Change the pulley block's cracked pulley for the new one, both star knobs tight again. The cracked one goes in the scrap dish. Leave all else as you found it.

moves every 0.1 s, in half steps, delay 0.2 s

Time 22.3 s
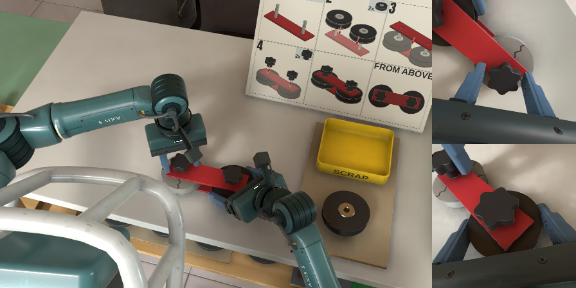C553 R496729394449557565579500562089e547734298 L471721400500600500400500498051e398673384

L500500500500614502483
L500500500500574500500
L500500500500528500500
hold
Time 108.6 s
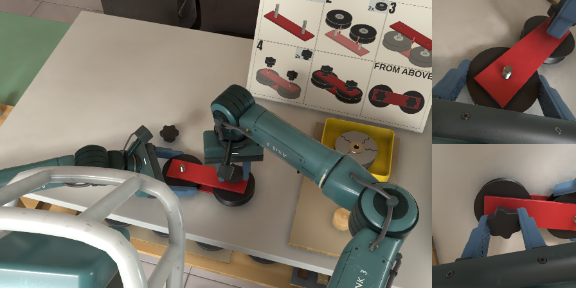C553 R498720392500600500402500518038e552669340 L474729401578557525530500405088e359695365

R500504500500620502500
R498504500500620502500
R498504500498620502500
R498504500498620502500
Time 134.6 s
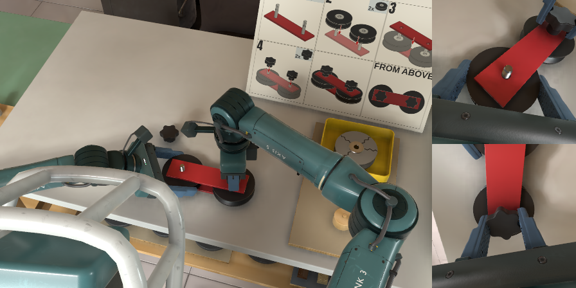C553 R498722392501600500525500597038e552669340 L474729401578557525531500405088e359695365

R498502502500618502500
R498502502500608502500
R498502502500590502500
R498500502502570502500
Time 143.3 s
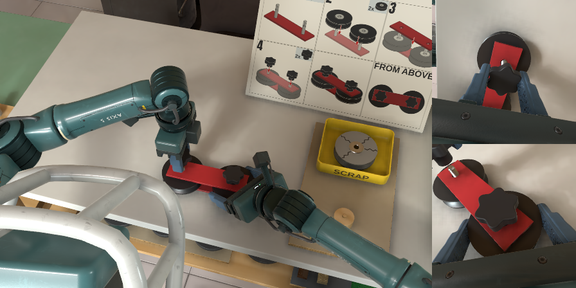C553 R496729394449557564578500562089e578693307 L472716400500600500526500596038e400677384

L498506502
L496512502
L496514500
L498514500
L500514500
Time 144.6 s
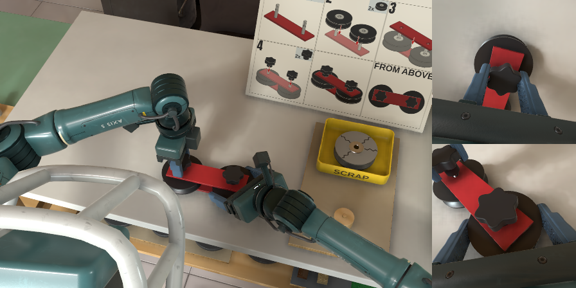C553 R496729394449557564578500562089e578693307 L471721400500600500529500596038e399679384

L500502500502618500500
L500502500502618500500
L500502500502620500500
L498502500502620500500
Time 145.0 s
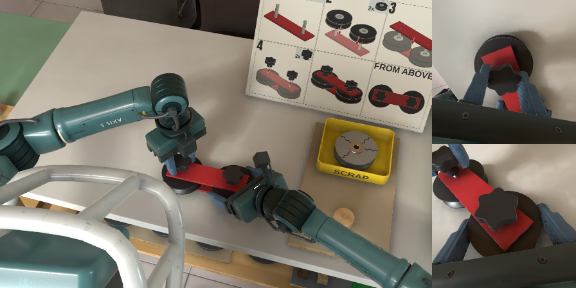C553 R496729394449557564578500562089e578693307 L471721400500600499589500545038e399677384

L498502500502618500500
L498502500502618500500
L498502500502618500500
L498502500502618500500
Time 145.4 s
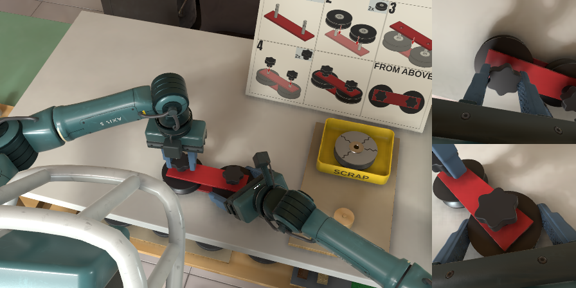C553 R496729394449557564578500562089e578693307 L471721400500600499593500462038e399676384

L498502500502620500500
L498502500502620500500
L498502500502618498500
L498502500502618498500
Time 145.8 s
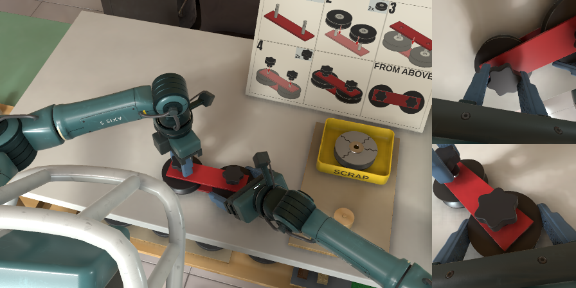C553 R496729394449557564578500562089e578693307 L471721400500600499533500406038e399675384

L498502500502618500500
L498502500502618500500
L498502500502618500500
L498502500502620500500
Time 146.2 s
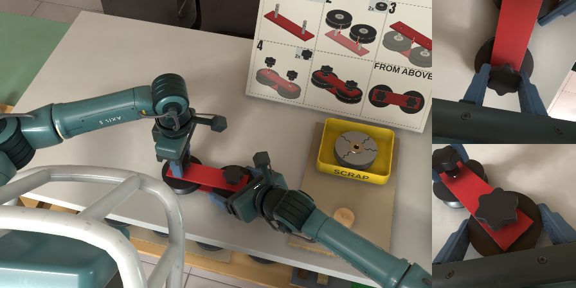C553 R496729394449557564578500562089e578693307 L471721400500600499451499413038e398674384

L498502502502620500500
L498502502502618500500
L498502502502618500500
L500502502502618498500
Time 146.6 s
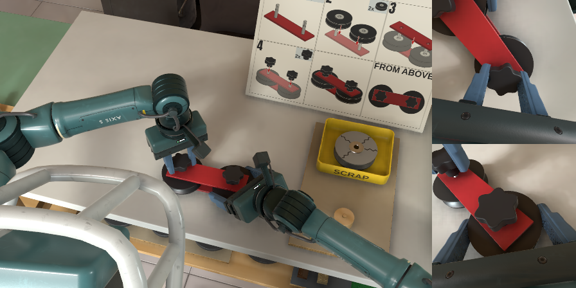C553 R496729394449557564578500562089e578693307 L471721400499600499402499479038e398673384

L500502502502618498500
L500502500502618498500
L500502500502610498500
L500502500502570498500
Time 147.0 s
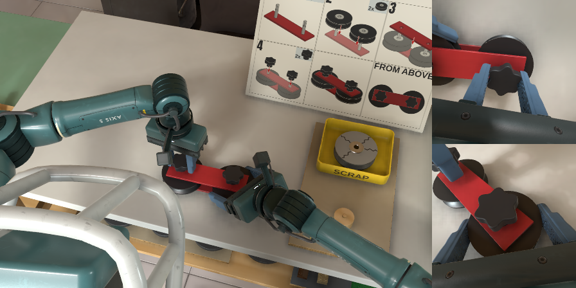C553 R496729394449557564578500562089e578693307 L471721400499600499419500559038e398672384

L500502500502528498500
hold
hold
L500502500500500500513
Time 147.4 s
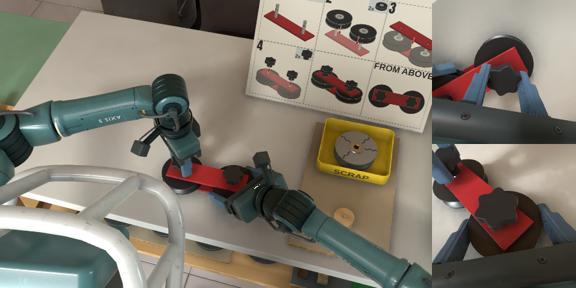C553 R496729394449557564578500562089e578693307 L471721400500600500451500587038e398672384

hold
hold
hold
L500498500502492498500
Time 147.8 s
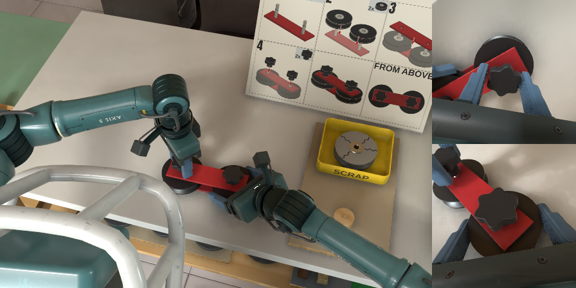C553 R496729394449557564578500562089e578693307 L471721400499600499451500587051e398672384

L500500500500450498500
L500500502500406498500
L500500502498382500500
L500500500500380500500
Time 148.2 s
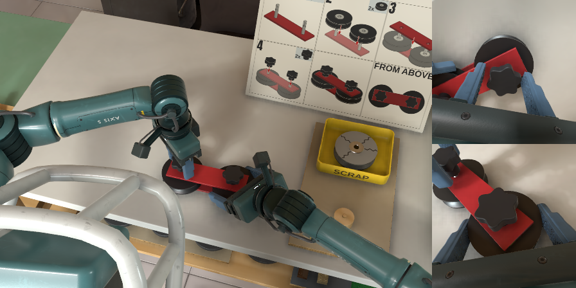C553 R496729394449557564578500562089e578693307 L471721400500600500432500573051e397672384

L500500500500378500500
L500500500500378498500
L500500500498378498500
L500500500498378498500
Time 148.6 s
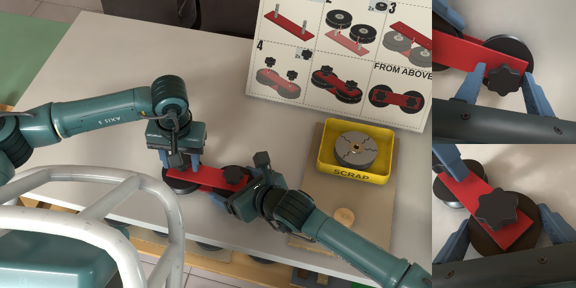C553 R496729394449557564578500562089e578693307 L471721400500600500400500496051e398673384

L500500500498376500500
L500500500500376500500
L500500500500378500500
L500500500500378498500
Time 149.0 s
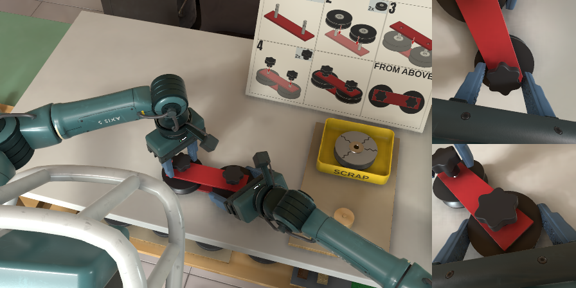C553 R496729394449557564578500562089e578693307 L471721400500600500440500420051e398674384

L500500500500376498500
L500500500500378500500
L500500500498378500500
L500500500498378498500
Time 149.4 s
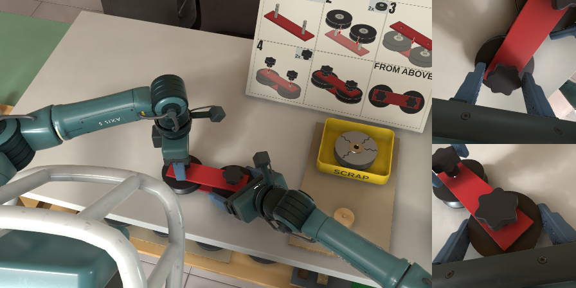C553 R496729394449557564578500562089e578693307 L471721400500600500523500403051e398675384

L500500500500378498500
L500500500500378500500
L500500500498376500500
L500500500498378500500
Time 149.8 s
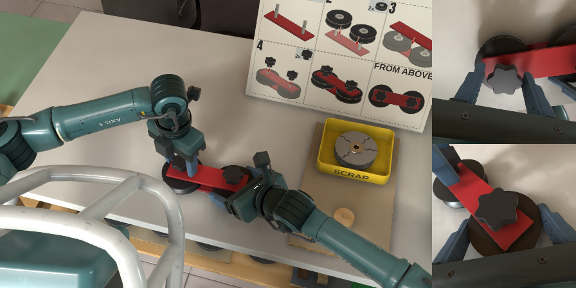C553 R496729394449557564578500562089e578693307 L471721400500600500589500455051e398677384

L500500500500378500500
L502500500500376500500
L500502500500378498500
L500502500500386498483
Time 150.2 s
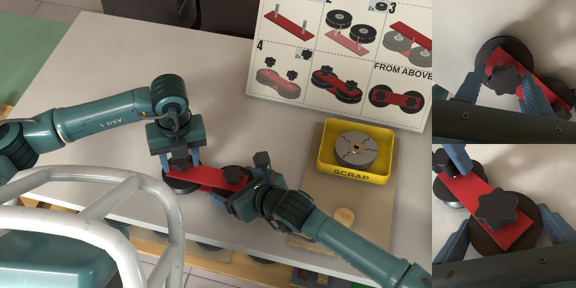C553 R496729394449557564578500562089e578693307 L471721400500600500592500540051e399679384

L500500500500426500500
hold
hold
L500500500500508500500
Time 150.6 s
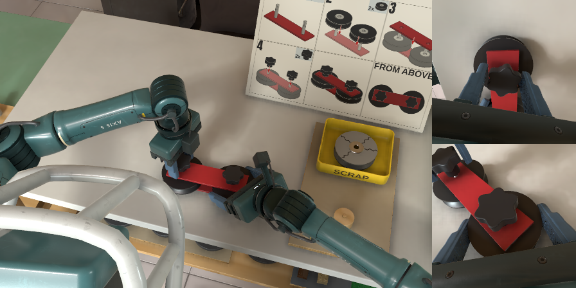C553 R496729394449557564578500562089e578693307 L471721400500600500548500588039e399680384

L500500500500548500500
L500500500500594500495
L500500500500618500500
L500500500500622502500
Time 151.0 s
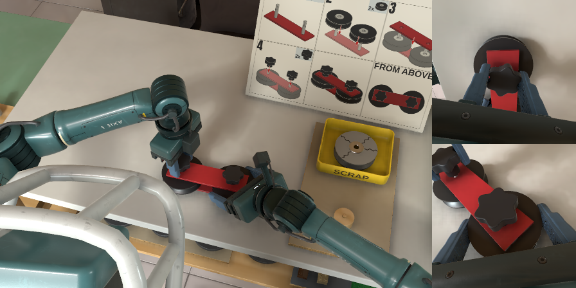C553 R496729394449557564578500562089e578693307 L471721400500600500566500575038e399679384

L500500498502622502500
L500500498502622502500
L500500498500624502500
L500500500500624502500
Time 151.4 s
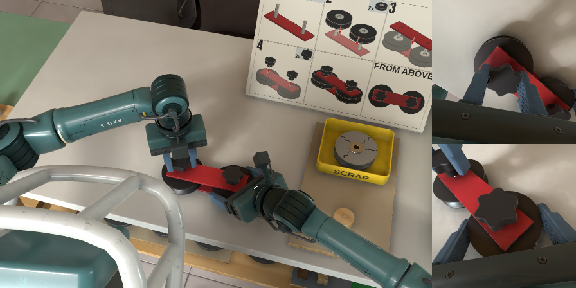C553 R496729394449557564578500562089e578693307 L471721400500600500600500498038e398677384

L498500500502622500500
L498500500502622502500
L498500500502624502500
L498500500502622502500
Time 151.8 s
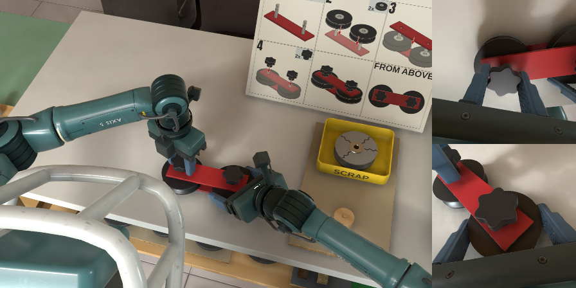C553 R496729394449557564578500562089e578693307 L471721400501600500562499422038e398676384

L498500500502622502500
L498500500502622502500
L498500502502622502500
L498500502502622502500
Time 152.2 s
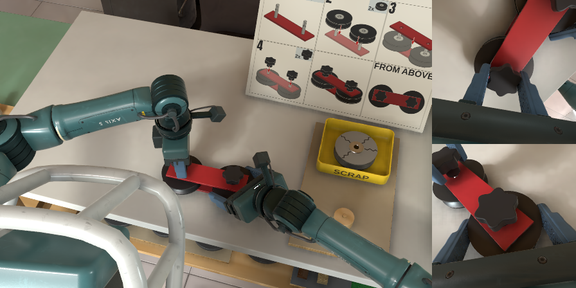C553 R496729394449557564578500562089e578693307 L471721400501600499480499402038e398675384

L498500502504622500500
L498500502504624500500
L498500502504622500500
L498500502502622500500
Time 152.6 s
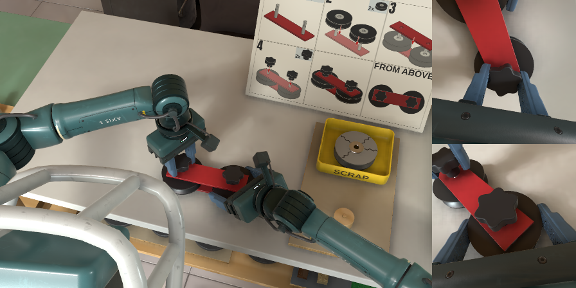C553 R496729394449557564578500562089e578693307 L471721400500600499412500453038e398674384

L498500502502622500500
L500500502502622500500
L500500502502620500500
L500500502502614500500
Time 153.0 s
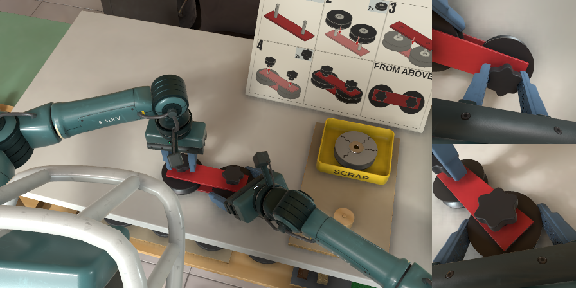C553 R496729394449557564578500562089e578693307 L471721400500600499407500538038e398673384

L500500502502574500500
L500500502502530500500
hold
hold
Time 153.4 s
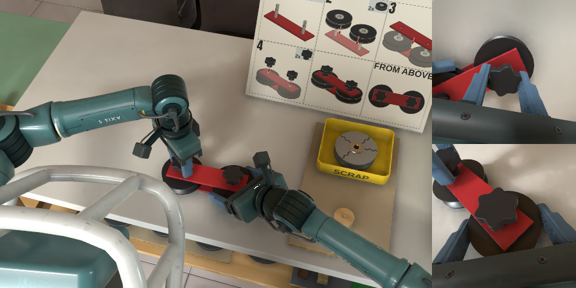C553 R496729394449557564578500562089e578693307 L471721400500600499449501586038e398672384

L500500502502500500513
hold
hold
hold
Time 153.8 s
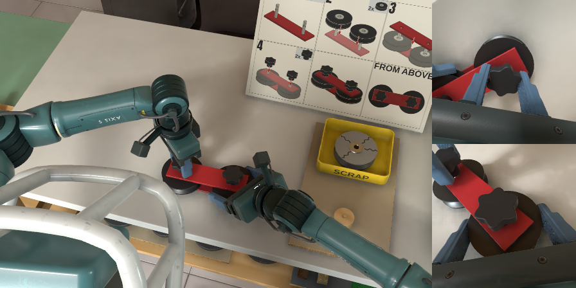C553 R496729394449557564578500562089e578693307 L471721400500600499450500586047e398672384

L500500500500492500500
L500500500500450500500
L500500500500406498500
L500500498500382498500
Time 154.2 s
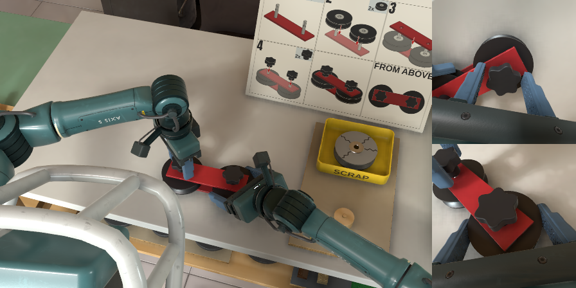C553 R496729394449557564578500562089e578693307 L471721401500600500445500584051e398672384

L500500500500378500500
L500500500498378500500
L500500500498378498500
L500500500500378498500
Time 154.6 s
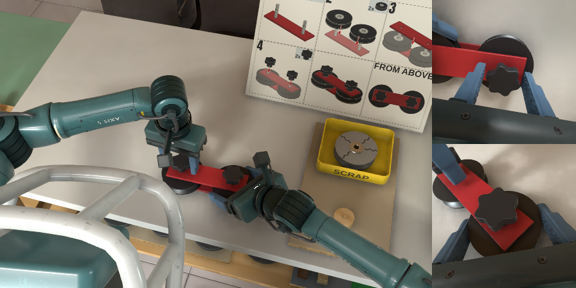C553 R496729394449557564578500562089e578693307 L471721400500600500401500516051e398673384

L500500500500378500500
L502500500498380500500
L500500500498378498500
L500500500500376498500
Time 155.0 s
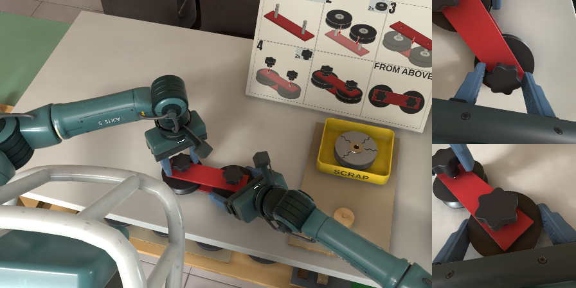C553 R496729394449557564578500562089e578693307 L471721400500600500424500435051e398674384

L500500500500378500500
L500500500500378500500
L500500500500378498500
L500500500500378498500
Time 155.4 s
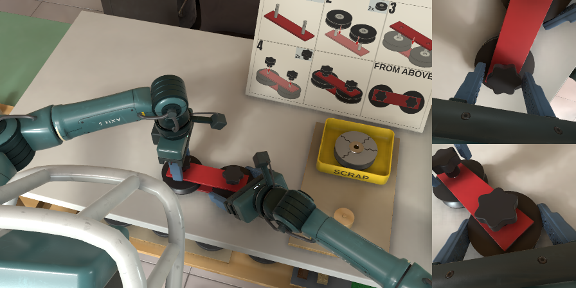C553 R496729394449557564578500562089e578693307 L471721400500600500501500400051e398675384

L500502500498376498500
L500500500498376500500
L500500500498378500500
L500500500500378500500
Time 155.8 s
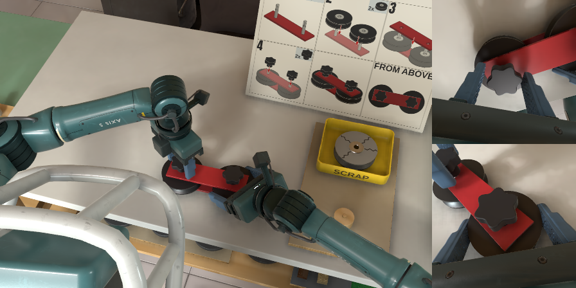C553 R496729394449557564578500562089e578693307 L471721400501600500578500437051e398677384

L500500500500378500500
L500500500500376498500
L500500500498376498500e500502500
L500500500498378500500
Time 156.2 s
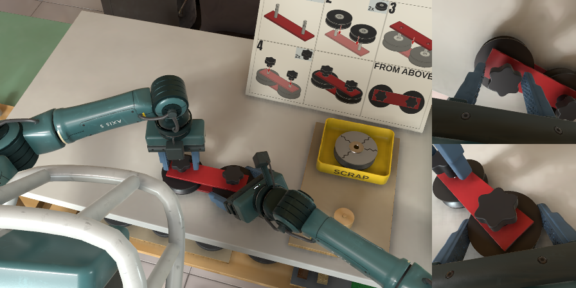C553 R496729394449557564578500562089e578693307 L471721400500600500598500520051e398679384

L500500500498386500483
L500502500500428500500
L500500500500470500500
hold
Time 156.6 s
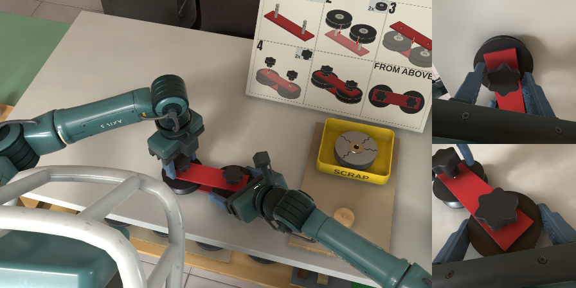C553 R496729394449557564578500562089e578693307 L471721400500600500552500585044e399679384

L500498500500508500500
L500500500500550500500
L500500500500594500495
L500500500502616500500
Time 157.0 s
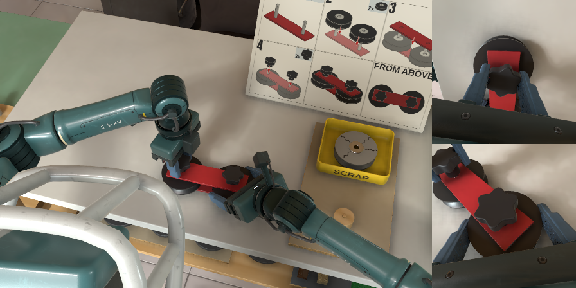C553 R496729394449557564578500562089e578693307 L471722400500600500552500585038e399679384

L500500500502622500500
L500500500502624502500
L500500500502624502500
L500500498502622500500
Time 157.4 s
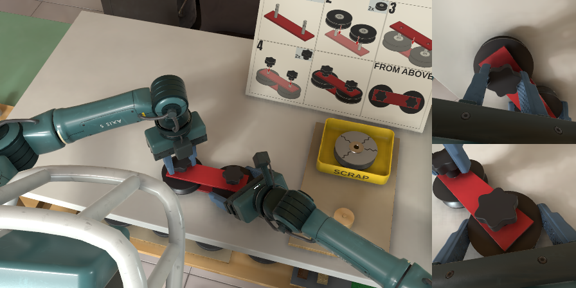C553 R496729394449557564578500562089e578693307 L471722400500600500598500520038e398677384

L500500498502622500500
L498500500502622500500
L498500500502624500500
L498500500502624502500
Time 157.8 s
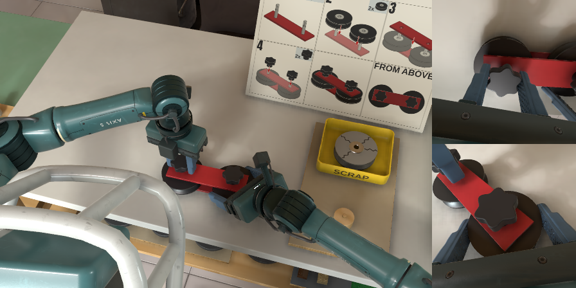C553 R496729394449557564578500562089e578693307 L471722400500600500578500438038e398676384

L498500500502624502500
L498500500502624502500
L498500500502622502500
L498500502502622502500
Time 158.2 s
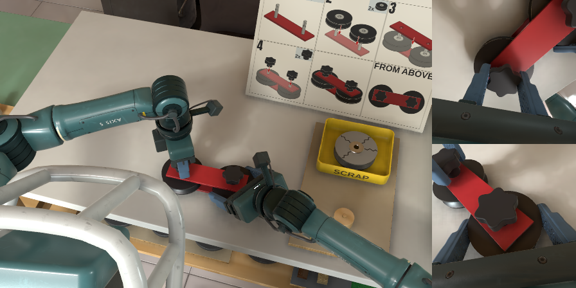C553 R496729394449557564578500562089e578693307 L471722400500600499502499400038e398675384

L498500502502624500500
L498498502504622500500
L498498502504622500500
L498498502504622500500
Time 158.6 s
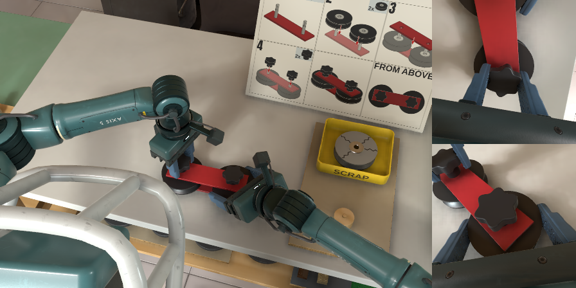C553 R496729394449557564578500562089e578693307 L471722400500600499424499435038e398674384

L498498502502624500500
L498500504502622500500
L500500504502622500500
L500500502502622500500
